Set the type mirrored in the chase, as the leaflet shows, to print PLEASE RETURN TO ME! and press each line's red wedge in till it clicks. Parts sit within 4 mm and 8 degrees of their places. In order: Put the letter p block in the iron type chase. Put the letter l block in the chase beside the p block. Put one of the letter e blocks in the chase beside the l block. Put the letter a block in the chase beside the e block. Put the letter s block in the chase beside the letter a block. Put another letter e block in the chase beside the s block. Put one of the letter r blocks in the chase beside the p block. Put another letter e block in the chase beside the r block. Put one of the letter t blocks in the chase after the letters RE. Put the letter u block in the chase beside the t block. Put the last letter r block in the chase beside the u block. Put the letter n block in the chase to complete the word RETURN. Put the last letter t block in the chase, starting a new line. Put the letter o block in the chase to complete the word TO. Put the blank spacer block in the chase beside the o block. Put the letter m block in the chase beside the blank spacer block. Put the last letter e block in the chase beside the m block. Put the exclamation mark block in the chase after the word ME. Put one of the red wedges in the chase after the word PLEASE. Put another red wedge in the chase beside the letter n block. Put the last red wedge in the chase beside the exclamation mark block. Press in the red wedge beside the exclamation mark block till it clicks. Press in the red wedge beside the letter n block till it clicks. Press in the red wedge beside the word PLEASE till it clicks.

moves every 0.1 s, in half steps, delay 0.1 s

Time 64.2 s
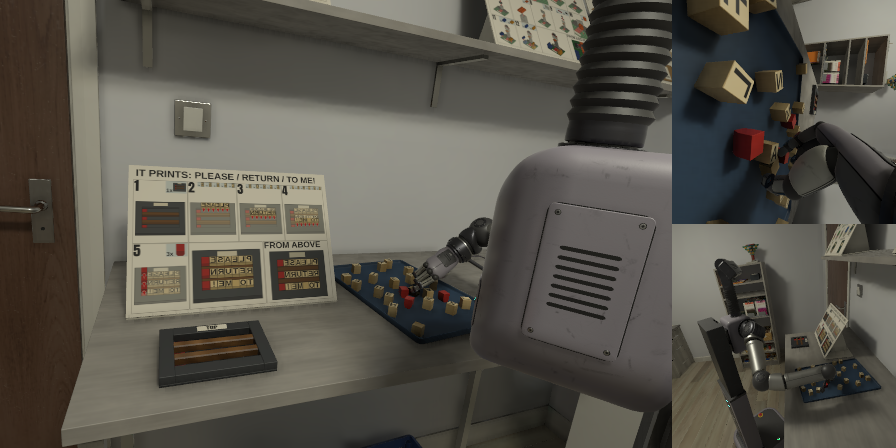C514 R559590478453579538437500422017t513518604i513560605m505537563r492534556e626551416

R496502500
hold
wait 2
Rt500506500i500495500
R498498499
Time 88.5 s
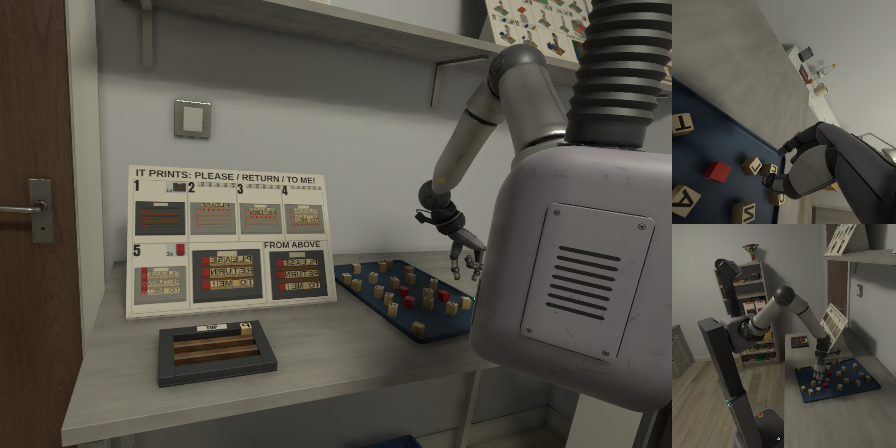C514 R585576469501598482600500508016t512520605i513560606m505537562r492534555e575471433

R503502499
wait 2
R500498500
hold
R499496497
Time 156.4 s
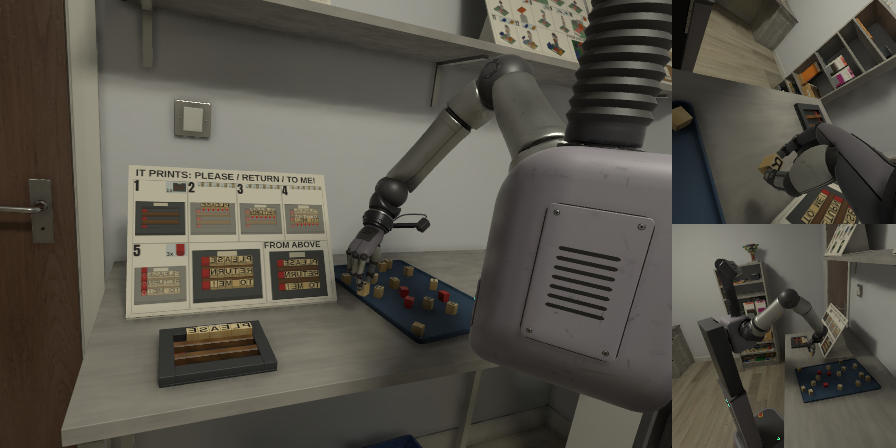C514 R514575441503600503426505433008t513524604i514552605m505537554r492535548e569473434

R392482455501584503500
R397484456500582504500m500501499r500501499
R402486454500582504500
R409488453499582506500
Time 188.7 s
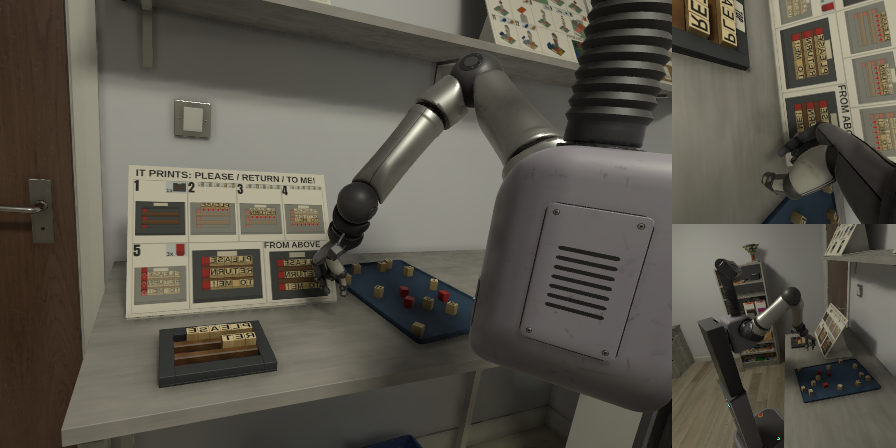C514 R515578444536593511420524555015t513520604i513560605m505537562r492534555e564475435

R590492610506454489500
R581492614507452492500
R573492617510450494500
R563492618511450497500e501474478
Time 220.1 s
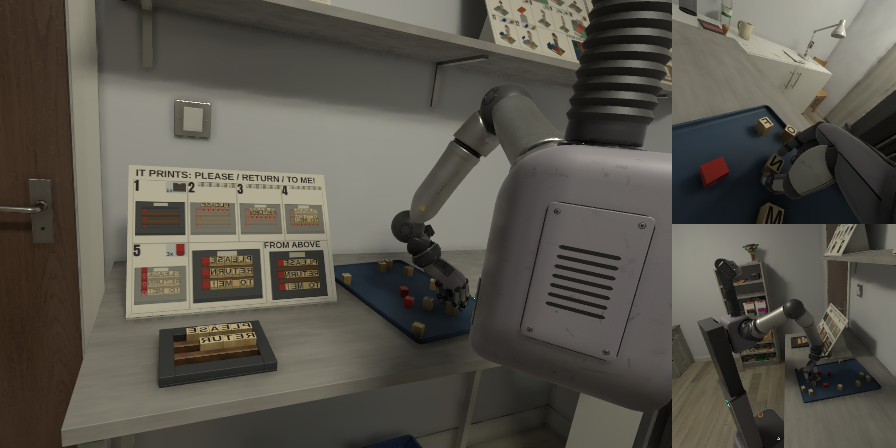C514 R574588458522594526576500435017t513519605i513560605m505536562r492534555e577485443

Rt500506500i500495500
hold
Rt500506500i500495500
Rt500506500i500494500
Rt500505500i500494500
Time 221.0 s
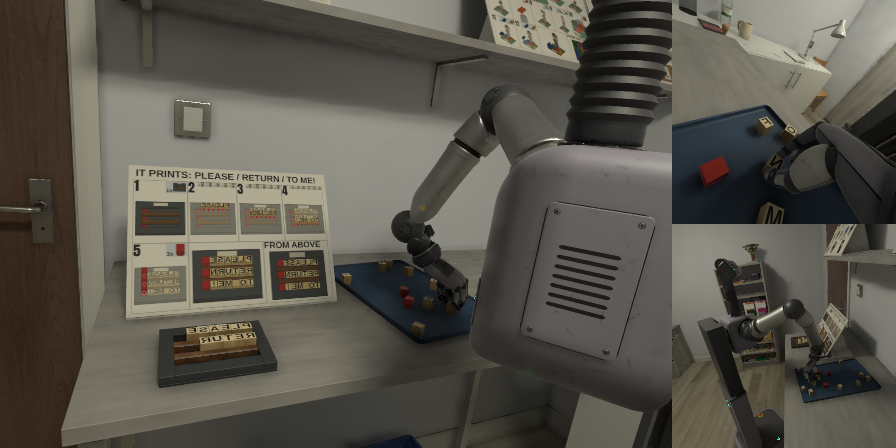C514 R574588458522594526576500435007t513525605i513554605m505537562r492534555e577485443

R499490497t501513496i501489497m500500497
R499478497m500500497r500500498
R499464497i501488496r500500498
R496456495500498500500m500500497r500500498
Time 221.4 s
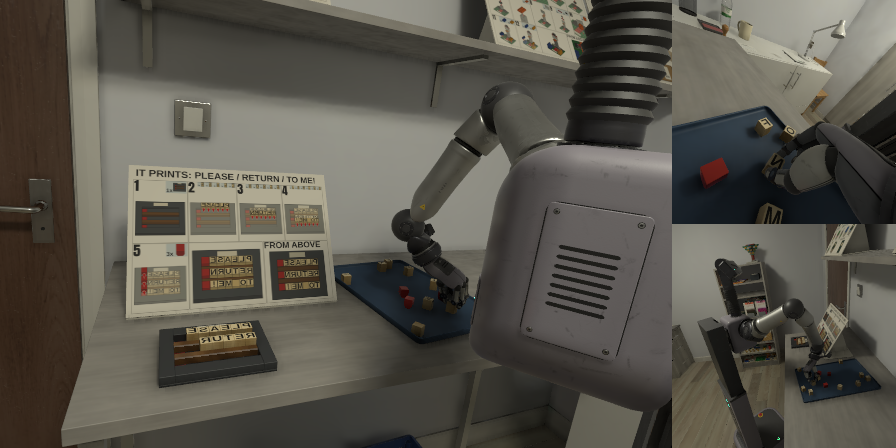C514 R574586458522594526576500435006t513526604i513554605m505537558r492534552e578483441

R470454484498480499500
R438460467499462497500m500500497r500500498
R409468451498442495500
R391478441498432495500
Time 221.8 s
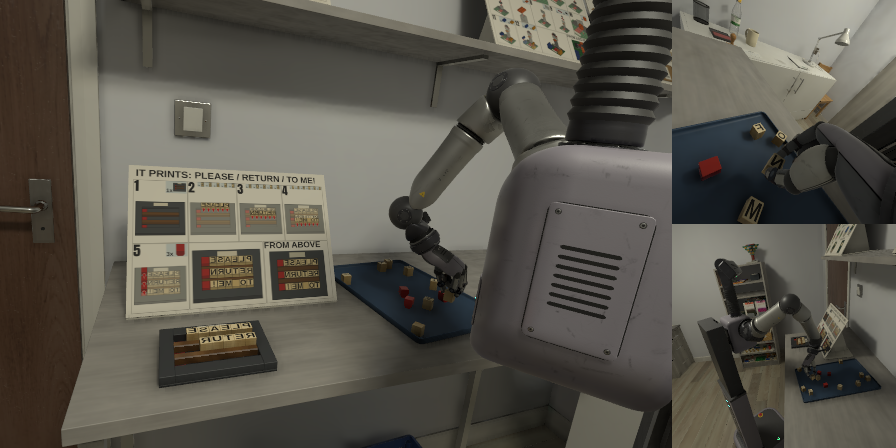C514 R565578453518594530587499451006t513526604i513554605m505537555r492534549e573477438

R382484436498424495500m500501498r500501498
R379488434497422496500
R379492434497422496500
R379494434499422497500
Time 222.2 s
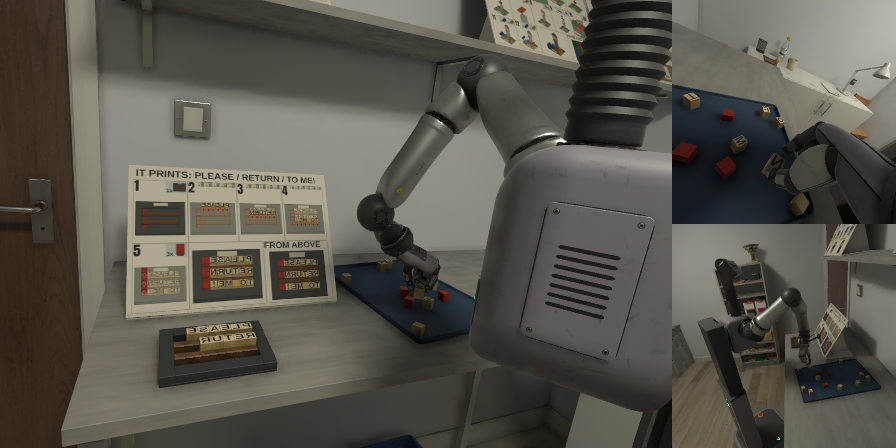C514 R544576442506594534600495496007t513526604i513554605m505538553r492535547e555475433

R378494436500422496500r499501499
R379496434500422496500
R379496434500422496500
R379498434502420496500
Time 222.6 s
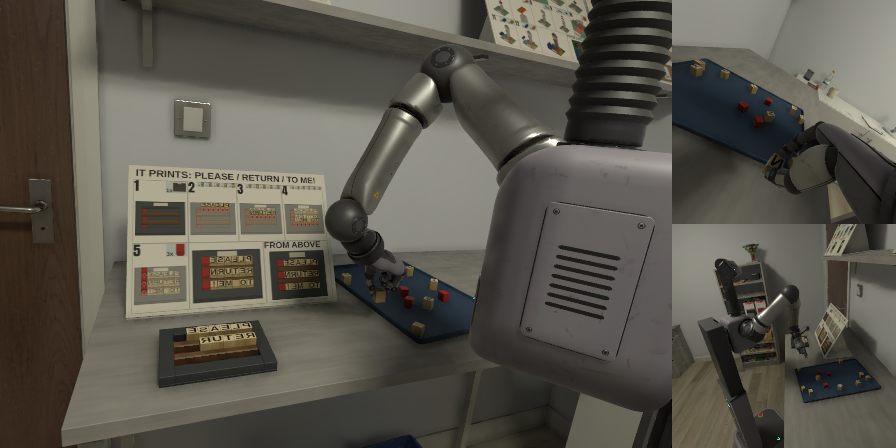C514 R524575433494594535592492537007t513526604i513554605m505538553r491536546e539475423

R378498436502420496500
R378500436504420497500
R378500436503422499500
R378500436503422499500
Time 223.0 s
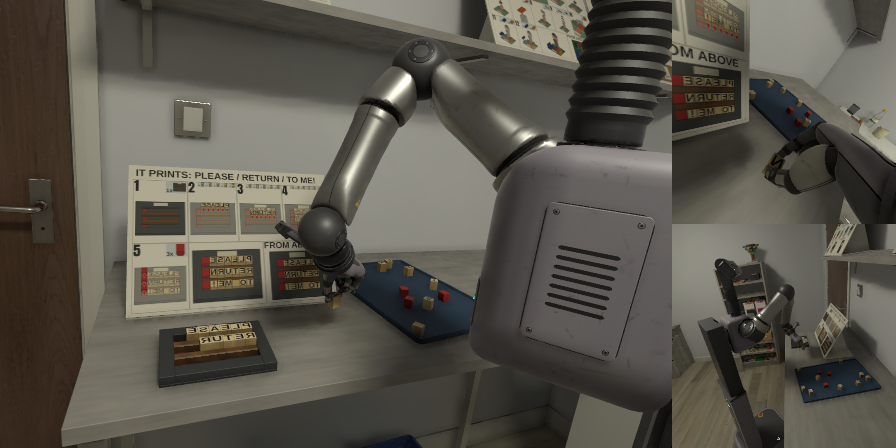C514 R502576421480593530564489576007t513526604i513554605m505538553r491536546e528477412

R377502438503422499500
R378502439504420500500
R377504441504420500500
R379506442506422501500
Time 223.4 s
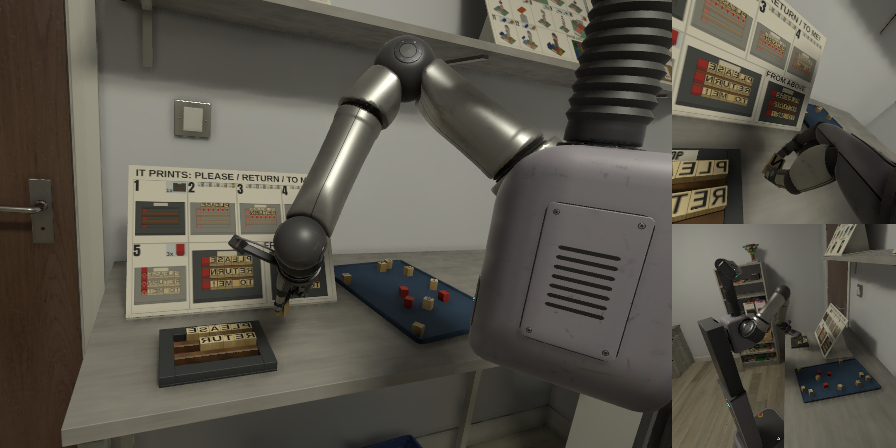C514 R477576408468593517515487598007t513526604i513554605m505538553r491536546e521479404

R386508445506428501500
R397510451504434502500
R414514461504444502500
R432516470503456504500
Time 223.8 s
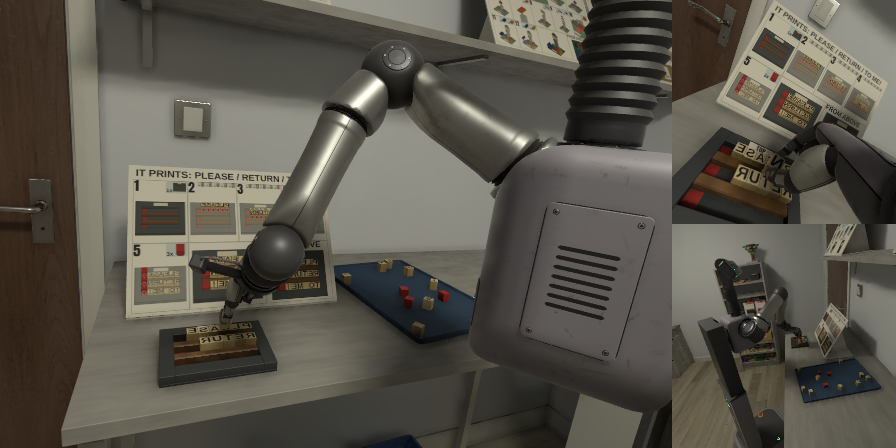C514 R460578399464593507478484596007t513526604i513554605m505538553r491536546e517483400

R458514482501472503500
R479508493
hold
hold
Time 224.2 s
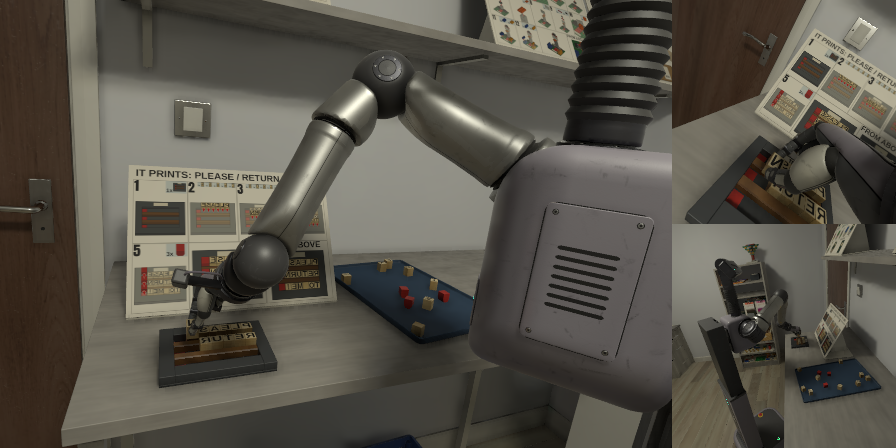C514 R452581396462593502462483591007t513526604i513554605m505538553r491536546e516485399

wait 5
R503500499
hold
hold
hold
R501508498504500502500
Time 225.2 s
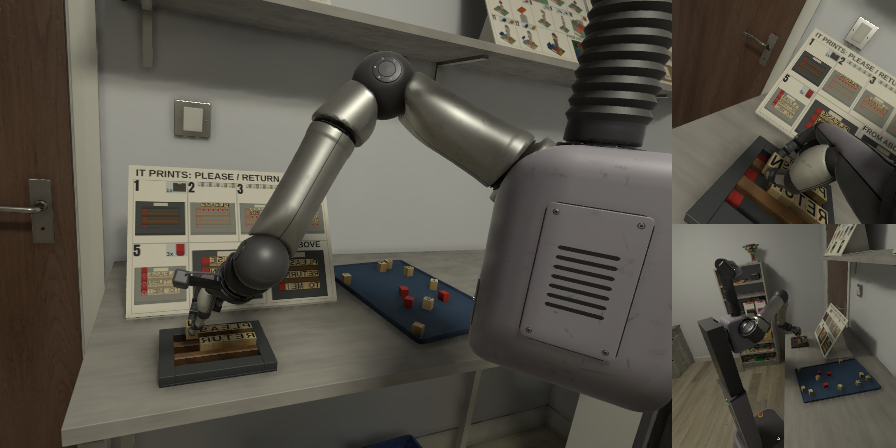C514 R452581396462592502463483591007t513526604i513554605m505538553r491536546e516485399

R502516496505498503500
R502520496
R501520498
R501516498
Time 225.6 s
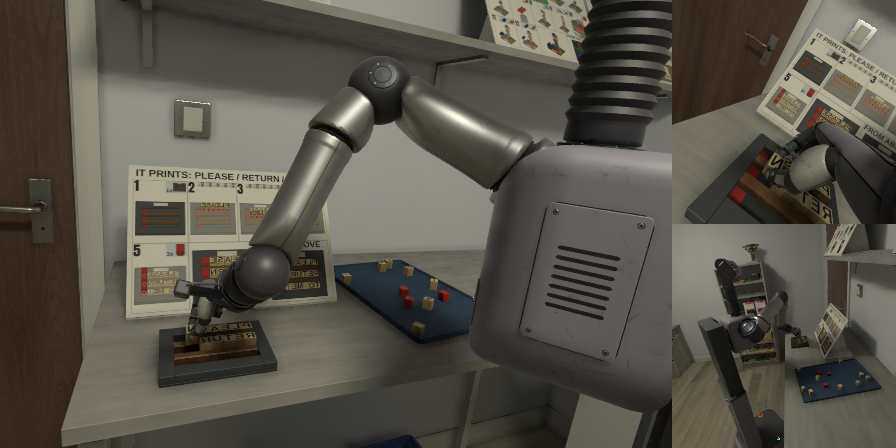C514 R453584396461592503462481591007t513526604i513554605m505538553r491536546e514488398

R501512498
R501508498498502499500
R504508497492502498500
R502510501485500494500
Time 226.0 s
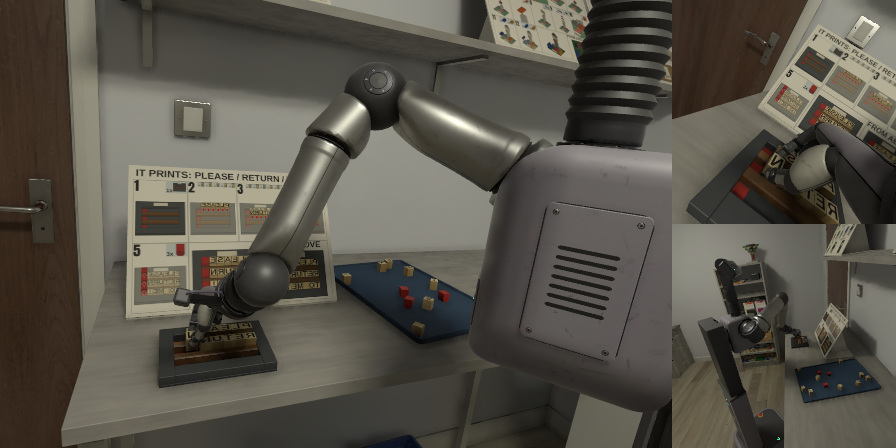C514 R453586396462592501463483591007t513526604i513554605m505538553r491536546e514489399

R502512505478500490500
R501512507478500490500
R502510505481500492500
hold
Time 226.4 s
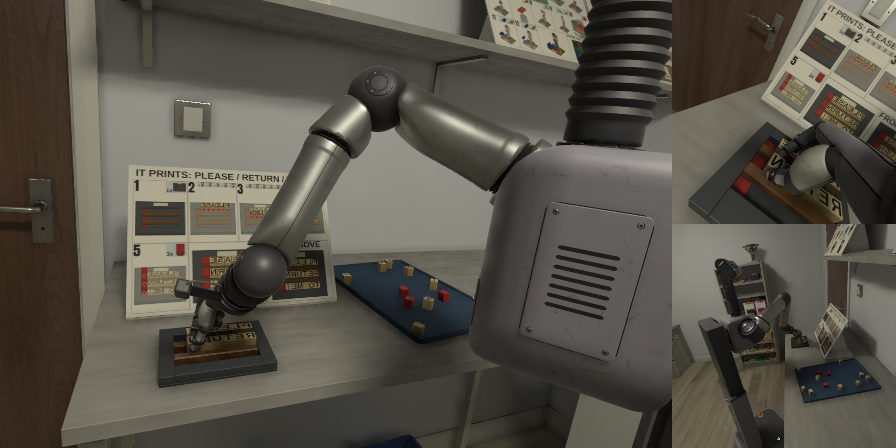C514 R453588397466594491462496592007t513526604i513554605m505538553r491536546e515490404

hold
R500500500
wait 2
Rt500506499i501494499
Rt499500500i500500501
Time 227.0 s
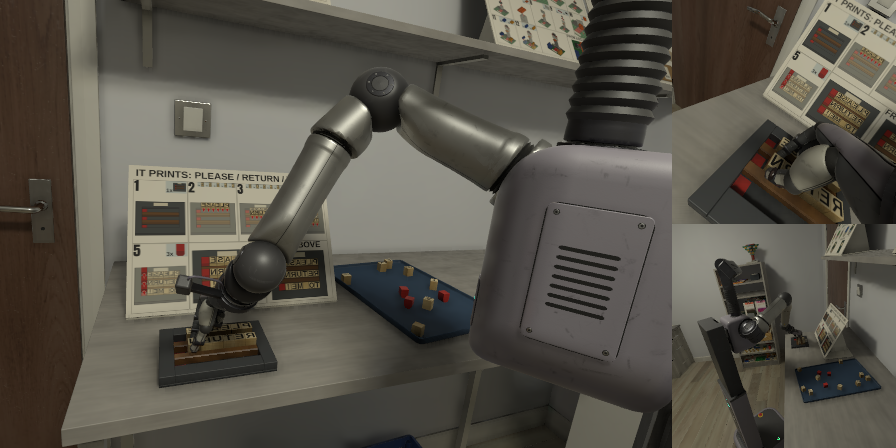C514 R453589397467594489462498592007t513526604i513554605m505538553r491536546e516490405

R501500498t500498500i500502500
Rt500497500i500502500
Rt500496500i500503499
Rt500495500i500503499
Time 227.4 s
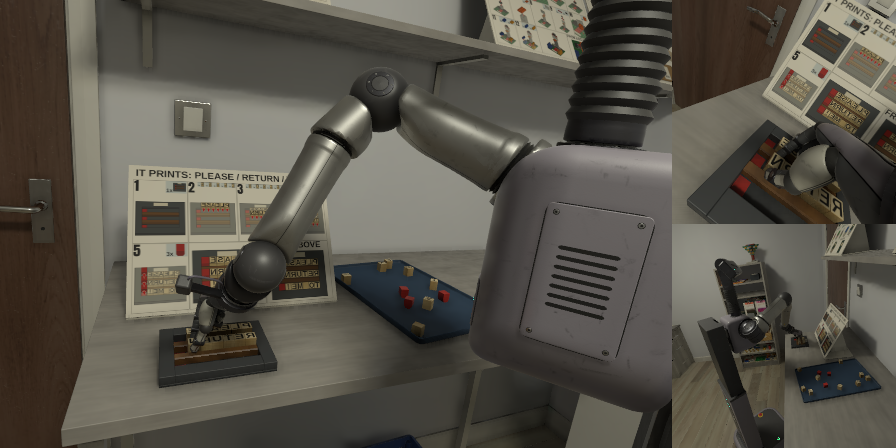C514 R453589397467594489462498592009t513525604i512557606m505538553r491536546e516490405

Rt500495500
Rt499495500i500502500
hold
Rt499497500i500502501
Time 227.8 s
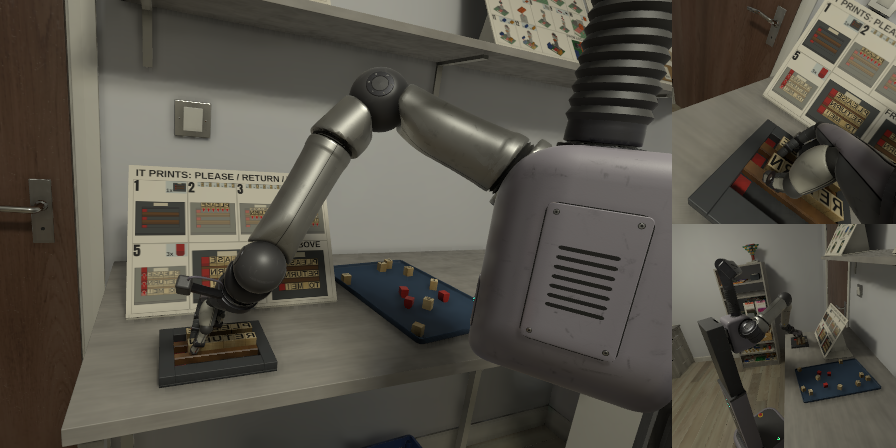C514 R453589397467594489462498592015t513520604i513558605m505538553r491536546e515490405

hold
Ri500503500
R500496500
R500492500t500501500
R500484500t500502500
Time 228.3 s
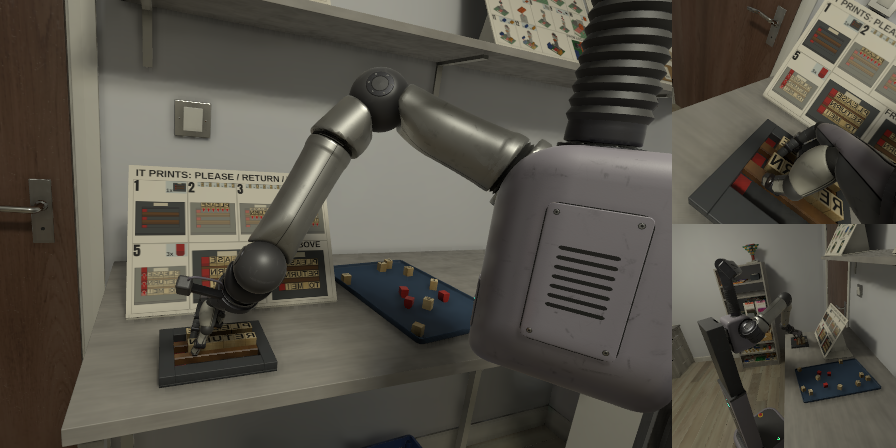C514 R453588397467594489462497592017t512519604i513559605m505538553r491536546e516489405

R501474498
R514466512501502498500t500501500i500500501
R540460535500506496500t500499500i500498500m500499504r500499504
R568462564502512492500t500499500i500498500m500500505
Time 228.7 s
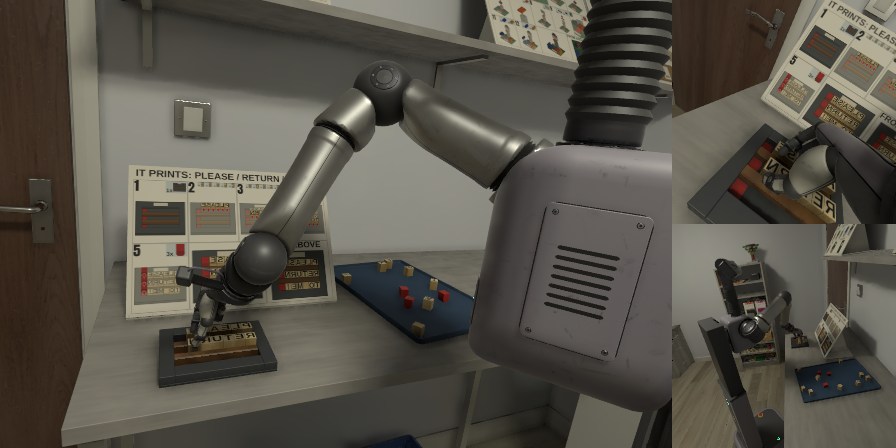C514 R454584398467594489463497593016t513520604i513561605m505538553r491536546e519485406

R589466587504514488500m500500506r501499504
R602474598505516487500m500500505r501499505
R609480602504518484500m500500502
R611482601504518484500m500500502r500499504
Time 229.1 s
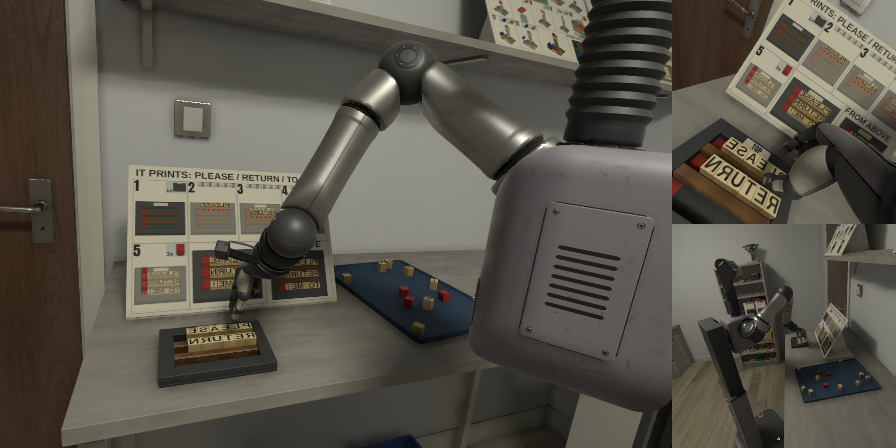C514 R470578414473596494471498596016t513519604i513559605m505537559r492534552e530476415

R613484602502518483500m500500502
R616486601501518485500m500500503
R617488599502520483500m500500502
R618488598502520483500
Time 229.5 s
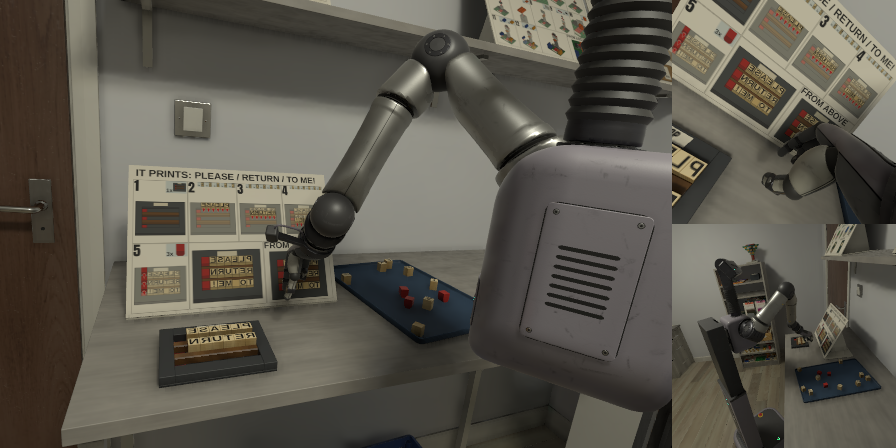C514 R491576433481598497481499598016t513519604i513559605m505537562r492534555e544470422

R616490597502520483500
R616490597502518483500
R619492596502518483500
R620492594502518483500
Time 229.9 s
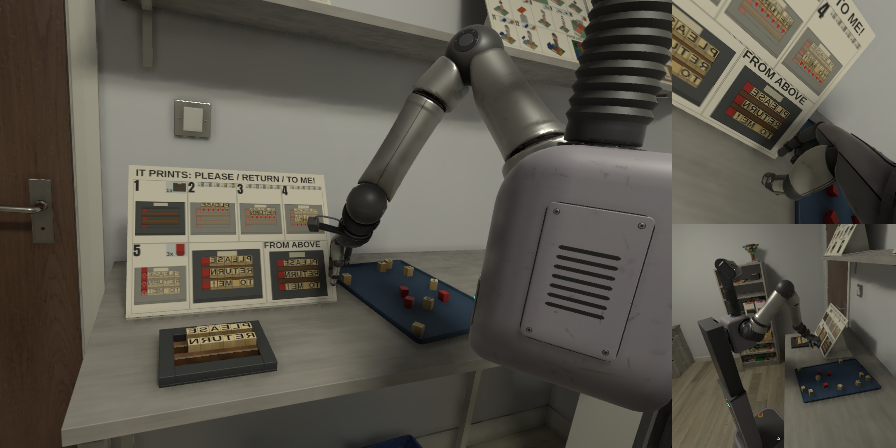C514 R512574450491600500493500600016t513519604i513559605m505537562r492534555e558466425

R622492593501520485500
R621492592500520484500
R623494592500520484500e538496502
R624496590499520481500e528502506
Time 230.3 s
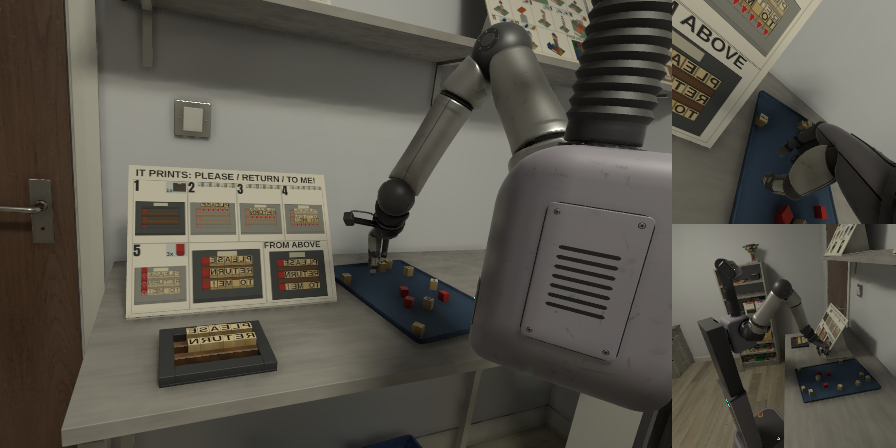C514 R534573467500600500504500600016t513519604i513559605m505537562r492534555e567465426

R624498590499520481500e516506509
R620500585498518483500e483508507
R610502578499518486500e469514511
R596506566500516487500
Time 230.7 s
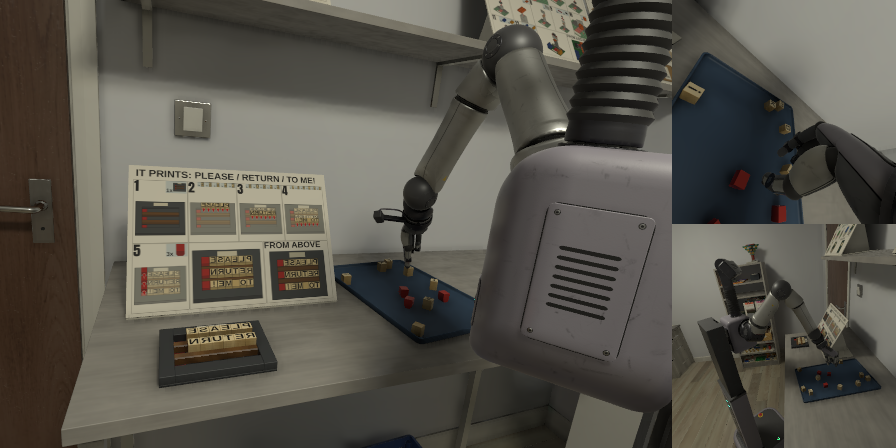C514 R559574485511599497517501599016t513519604i513559605m505537562r492534555e566466427

R578512553499512488500
R557512538500508491500
R532510520500506496500
hold
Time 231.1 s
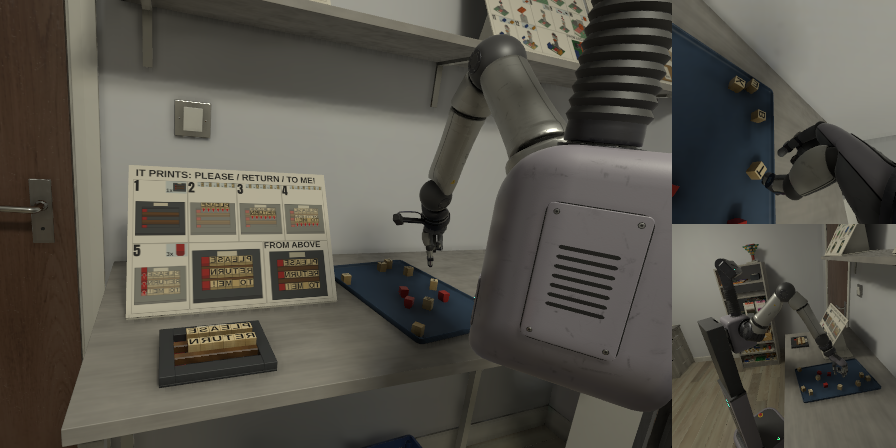C514 R570576493516599496523500597016t513519604i513559605m505537562r492534555e565470431

hold
hold
hold
R500498500
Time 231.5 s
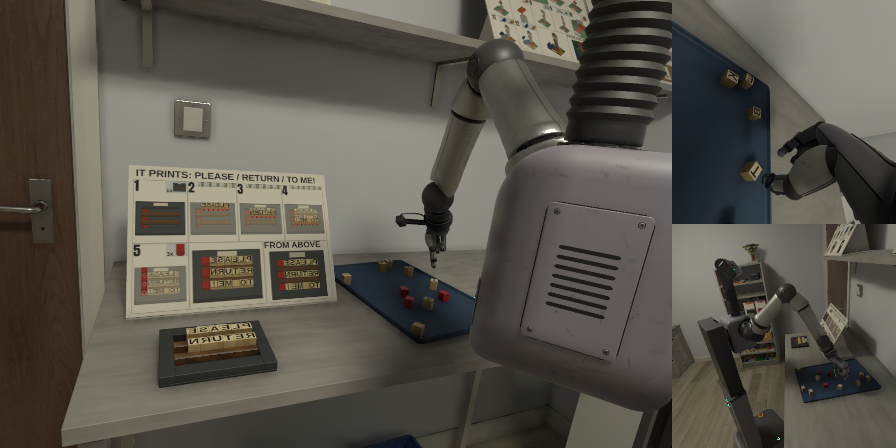C514 R570576493517599496524500597016t513519604i513559605m505537562r492534555e565470431

hold
hold
R499498497
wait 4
R497498496
hold
hold
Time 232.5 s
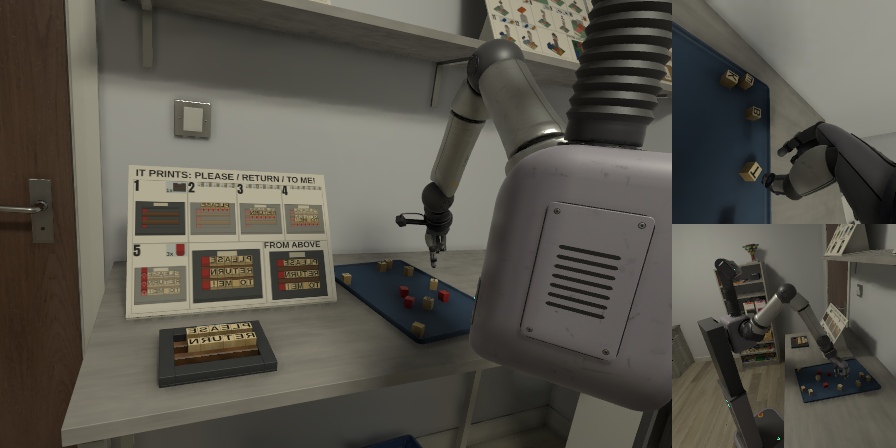C514 R570576493517599496524500597016t513519604i513559605m505537562r492534555e565470431

hold
R502520496t500499500i500501500
R506540494
R507554495
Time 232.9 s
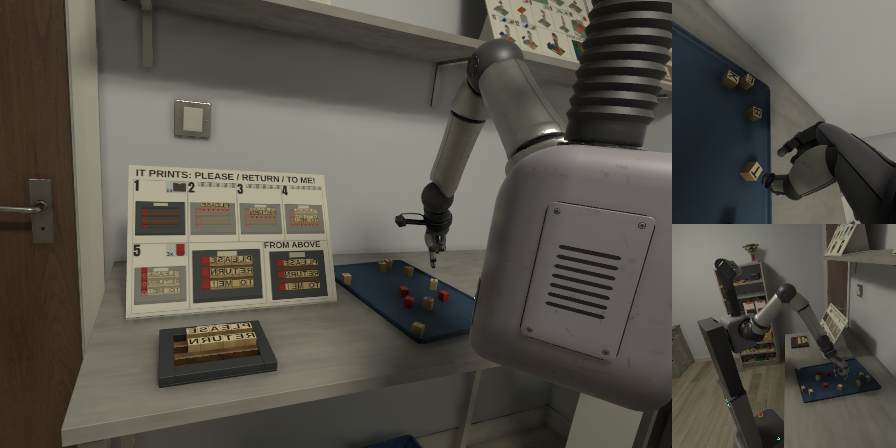C514 R571579492517599496524500597017t512519604i513560605m505537562r492534555e566472433

R509552496
R506540497
R505526496
R502514496
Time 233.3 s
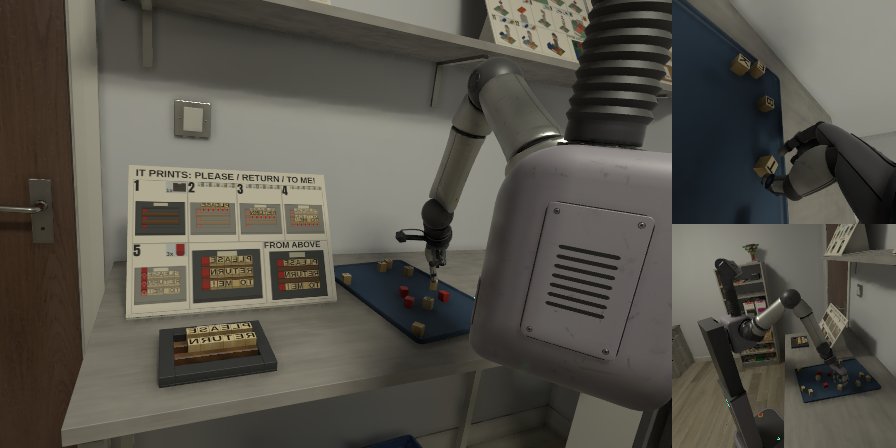C514 R572587492517599496524500597017t512519604i513560605m505537562r492534555e569477438

R501508498
hold
hold
hold
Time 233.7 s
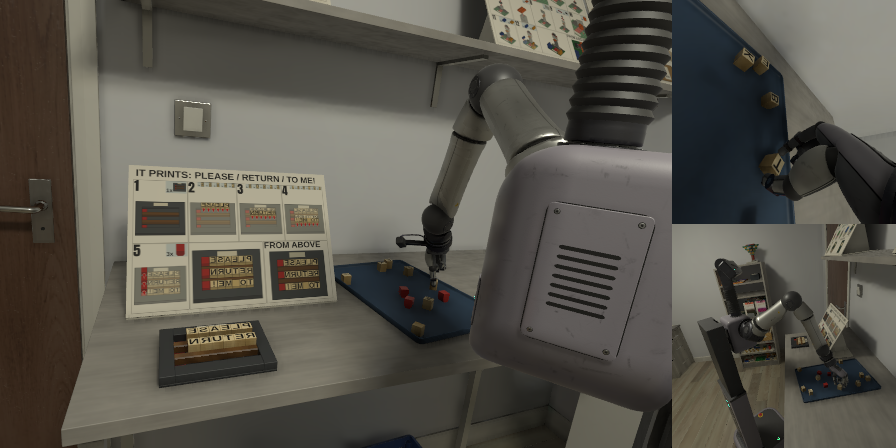C514 R572588492517599496524500597017t512519604i513560605m505537562r492534555e569478438

R499498497t500504500i500496500
Rt500505500i500495500
hold
Rt500504500i500495500
Rt500503500i500495500
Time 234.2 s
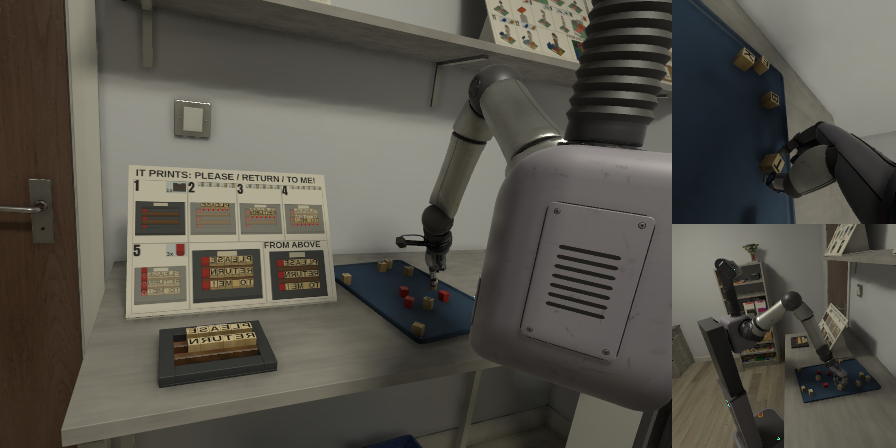C514 R572588492517599496524500597011t513523604i513556605m505537562r492534555e569478438

Rt500503500i500495500
Rt500501499i500498499
Rt501505498i501494498m500500499r500500499
Rt501510497i502490497m500500497r500500497
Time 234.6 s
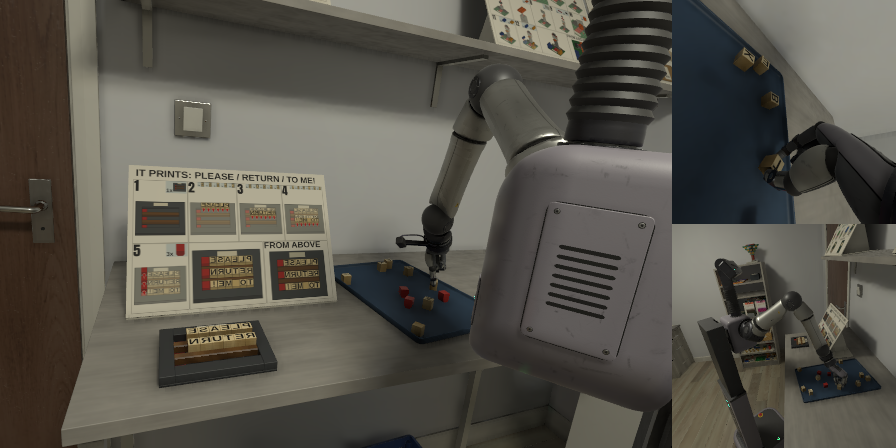C514 R572588492517599496524500597009t513524604i513554605m505537562r492534555e569478438

Rt501511497i502490497
Rm500500497
R499490497i501490497m500500497r500500498
R499478497r500500498
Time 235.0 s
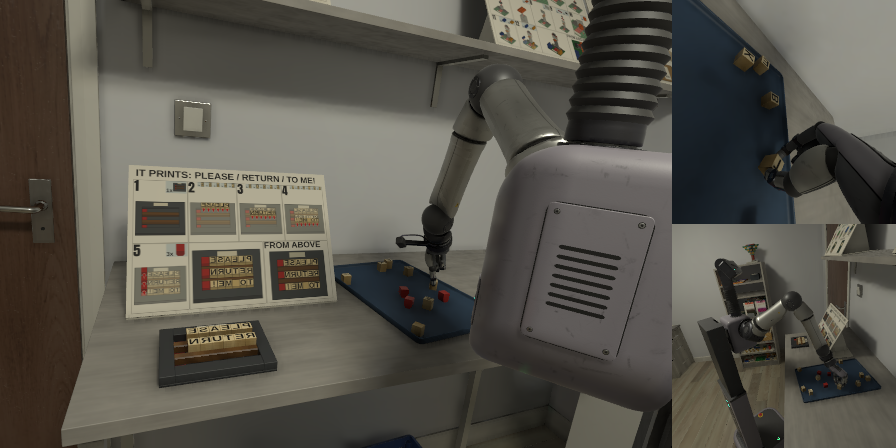C514 R572588492517599496524500597007t513525604i513553605m506537559r492534552e569478438

R499464497m500500497r500500498
R494454494498496499500e489468474
R467450482496480500500t501511497m500500498r500500498e489460465
R435448465493462501500m500500498
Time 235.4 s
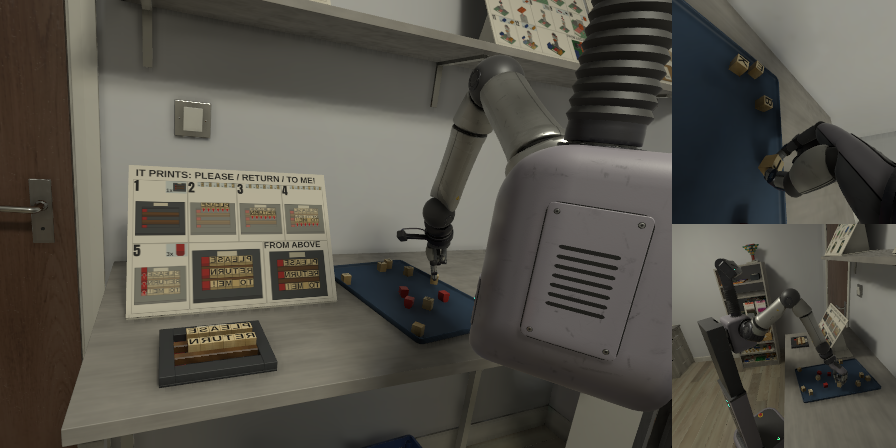C514 R571582492517598496523500597007t513525604i513553605m506537556r492534550e568472434

R405456449488442501500
R389466436487430500500m500500498r500501499
R384476428485422499500
R386482425486420497500
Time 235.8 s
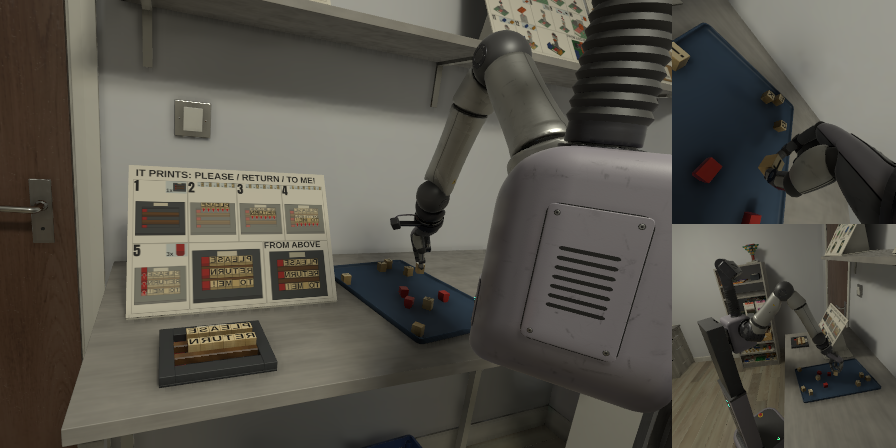C514 R552575481519598495481508598007t513525604i513553605m506537554r492534548e565465426

R389486424487420495500
R392488421489420494500m500501499r500501499
R397488422491418495500
R402490420491418495500
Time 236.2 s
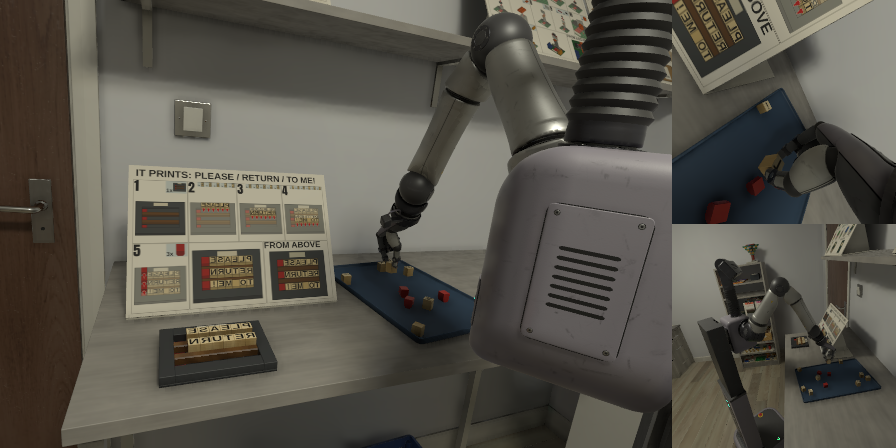C514 R535573470524597499442515580007t513525604i513553605m506538553r492535548e561462421

R409492421494418494500
R411494420494418494500
R416494420496418495500
R420494421497418496500
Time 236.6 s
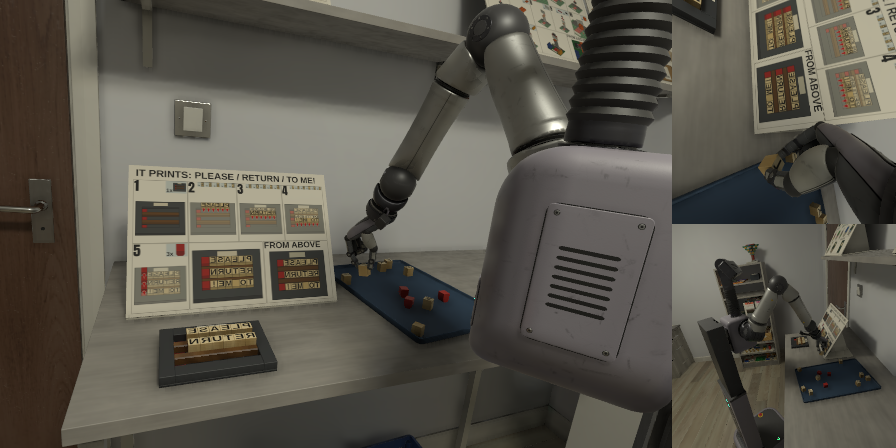C514 R519571456526596507411520541008t513525604i513553605m506538552r492536547e557461418

R425496421499420497500
R429496421499420497500
R434498421499418497500e478508502
R435498422500418500500e476510503
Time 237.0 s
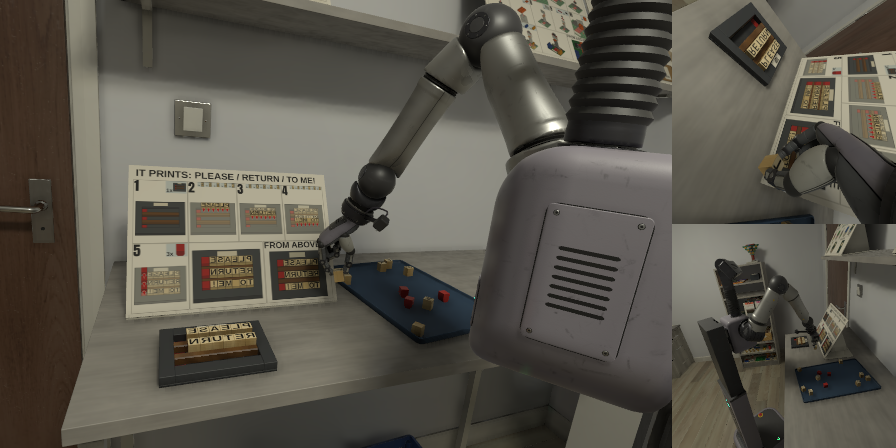C514 R506571443521596519403523493008t513525604i513553605m506538552r492536547e554462418

R440500422500418500500e477514506
R443500421499418502500e476516507
R448502424499420502500e475520509
R451502423499420502500
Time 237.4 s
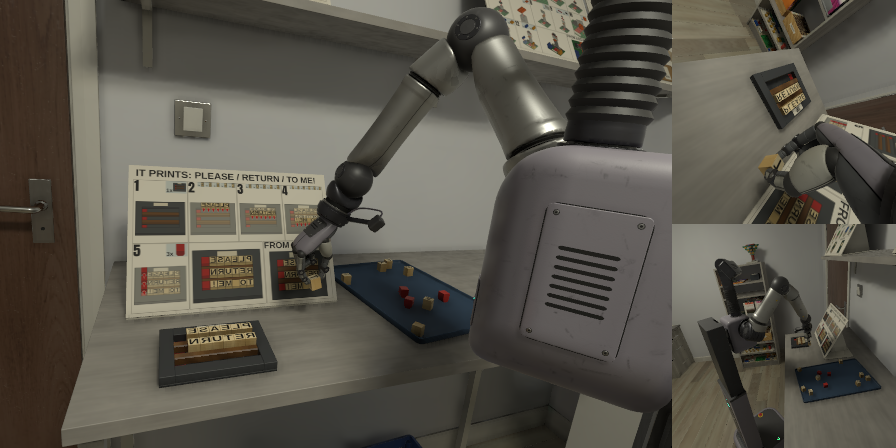C514 R495571429510596527419523447008t513525604i513553605m506538552r492536547e549464418

R454504425497420501500
R458506427497418501500
R461508429497418501500
R465508431496418503500
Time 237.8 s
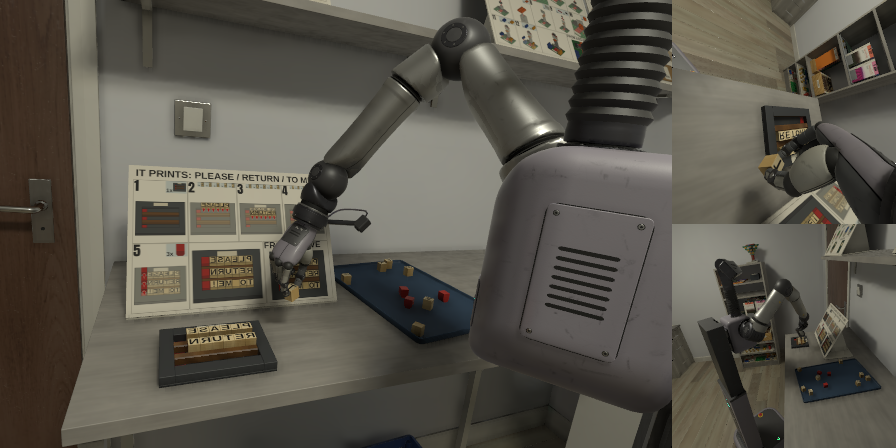C514 R485572415493596527460522411008t513525604i513553605m506538552r492536547e543469420

R468510433495418502500
R471514436495420502500
R472518442496426500500e449538493
R477520446496432500500e450538487
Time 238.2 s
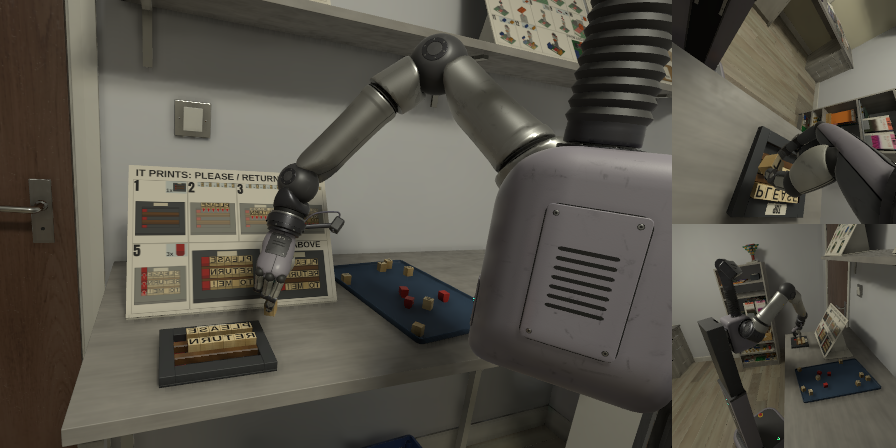C514 R480574405482597519502520402008t513525604i513553605m506538552r492536547e535476420

R484526455496444500500e454538489
R489530467496456500500
R493524480497472501500
R497516489
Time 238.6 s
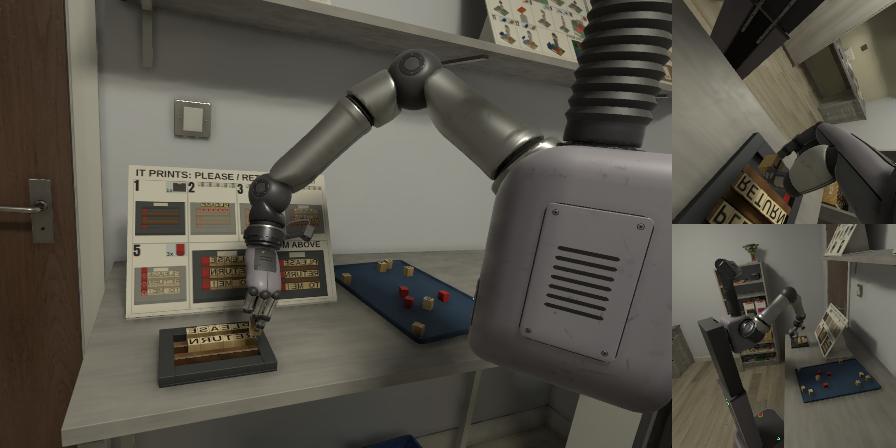C514 R476579397478597510534517408008t513525604i513553605m506538552r492536547e528482418

hold
hold
hold
R501498498501500498500
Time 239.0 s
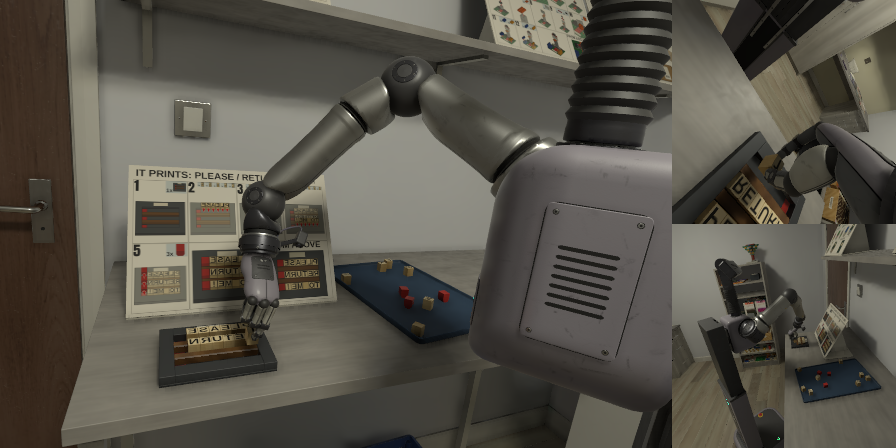C514 R476581396477597509537517409008t513525604i513553605m506538552r492536547e527483418

R500498500
hold
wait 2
Rt500510498r500501499
R501500498
